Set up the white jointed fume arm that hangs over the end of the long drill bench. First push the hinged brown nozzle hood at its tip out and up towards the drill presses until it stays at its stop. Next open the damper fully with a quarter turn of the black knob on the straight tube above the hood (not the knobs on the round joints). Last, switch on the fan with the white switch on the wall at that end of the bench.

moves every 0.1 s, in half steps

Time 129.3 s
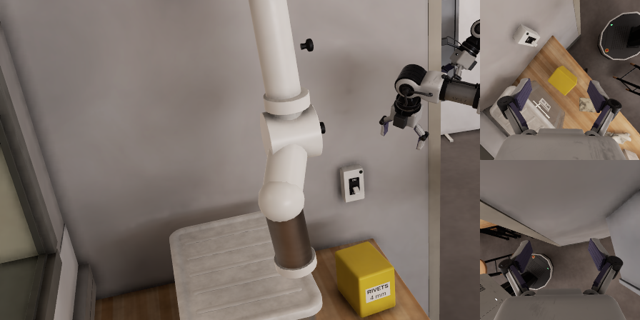C526 R652697755435576492497507600096e750660711 L590690642496593537578526444096e658661584

R503498499 L503498499
R503494499 L503494499
R503484499e495486501 L503484499e495486504
R502470497e495468501 L504470498e496468502
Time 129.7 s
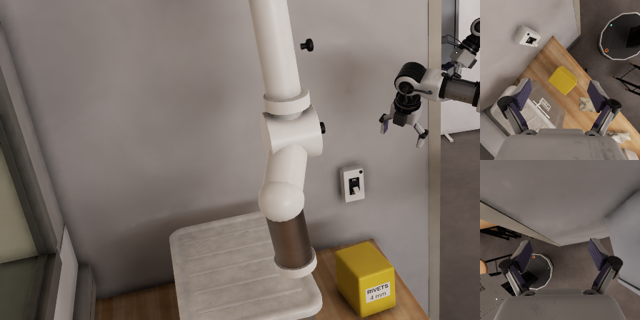C526 R652694755435576492497507600096e750659711 L590687642496593537578526444096e658660585

R502456497e495458501 L504456498e496458502
R504446498e494458503 L504446498e493460508
R503446499e494460503 L501446498e493460508
R503452499e494460503 L501452498e494460506
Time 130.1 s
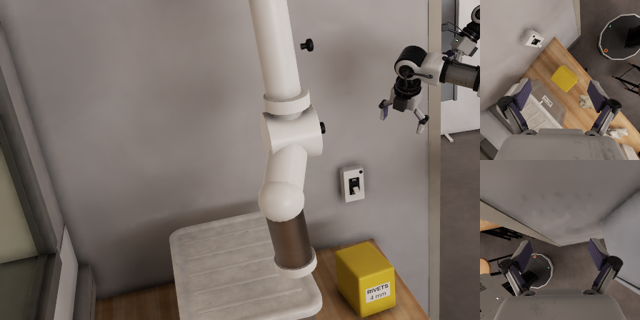C526 R652683755435576492497507600096e749650711 L590676642496593537578526444096e658651585

R503458499e495460504 L503458499e495460504
R503458499e496460502 L503458499e495460504
R503458499e494460503 L504458498e495460504
R504460498e494460503 L504460498e496460502
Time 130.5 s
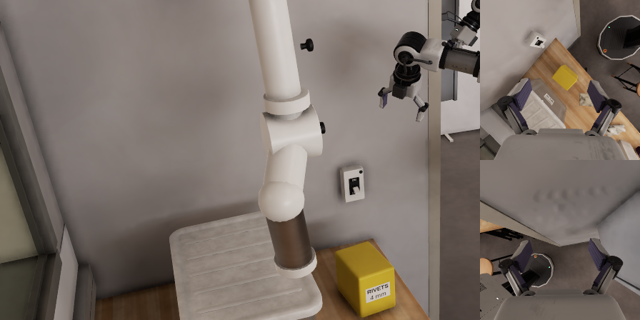C526 R652675755435576492497507600096e749641711 L590668642496593537578526444096e658642585

R502458497e494460503 L504458498e495460504
R501462498e495460504 L503462499e496460502
R503474499e495464504 L503474499e497464501
hold
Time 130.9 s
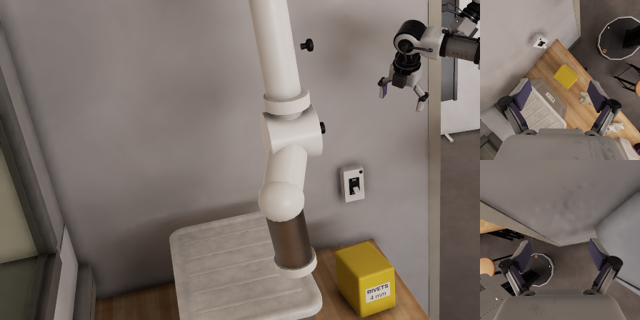C526 R652668755435576492497507600096e750632711 L590661642496593537578526444096e658633585

hold
hold
hold
L499498497502498501500
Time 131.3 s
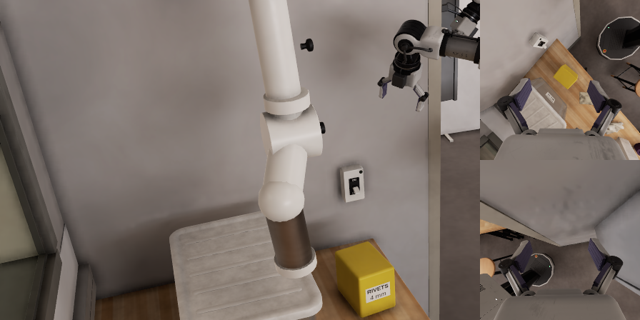C526 R652668755435576492497507600096e750632711 L590661642496593537578526444096e658633584

L483504497508494502500
L464510495515486502500
L435520492527478505500
L410526487537472508500
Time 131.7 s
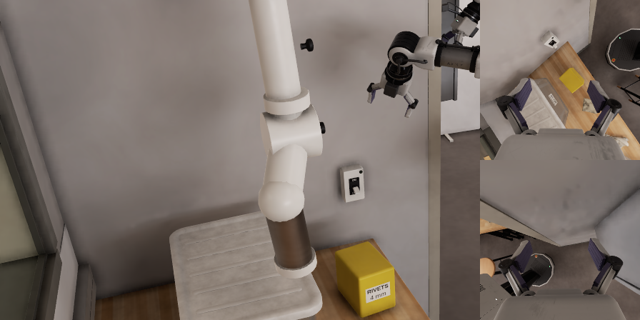C526 R652668755435576492497508600096e750632711 L579665642488586550584535458096e655634580

L400530485541468513500
L401530483542466515500
L408526483543464518500
L413522481543462518500
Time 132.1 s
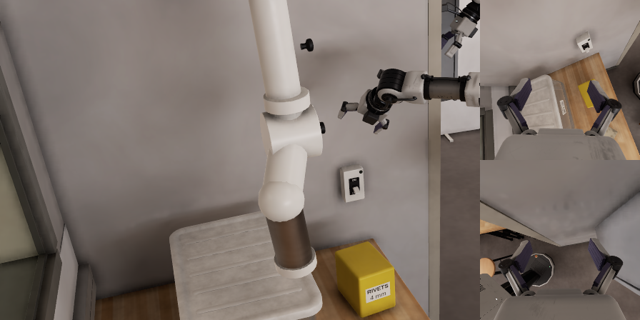C526 R651668755435576492497507600096e750632711 L557672638466565568586551494096e647639567

L420520478540460519500
L426518475538460518500
L433518472536458517500
L437516465535454516500
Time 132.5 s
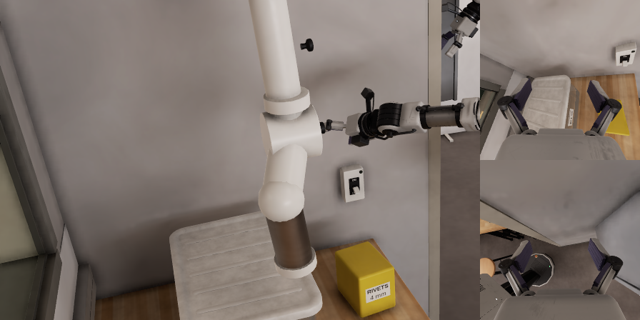C526 R652668755435576492497507600096e750632711 L541676633439540568575557534096e642645556

L445516459532452512500
L450514454531452511500
L456514449527450509500
L463518441525448508500
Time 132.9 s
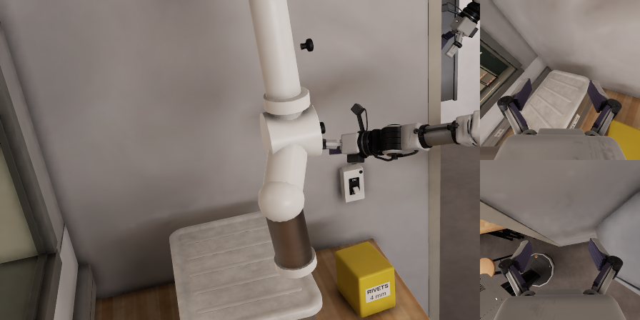C526 R651668755435576492497507600096e750632711 L529680623416522549553550569096e638649552

L467520434522446506500
L471518432520444505500
L474520429519444504500
L480518428519444504500
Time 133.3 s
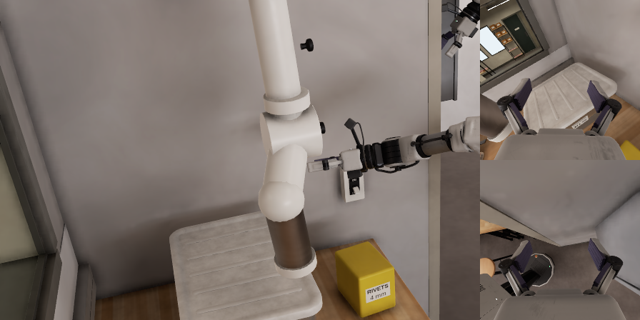C526 R651668755435576492497507600096e750632711 L522685608402514516520538590096e635651553

L485518424517442503500
L487516423517442503500
L491516425516442505500
L494514427515444506500
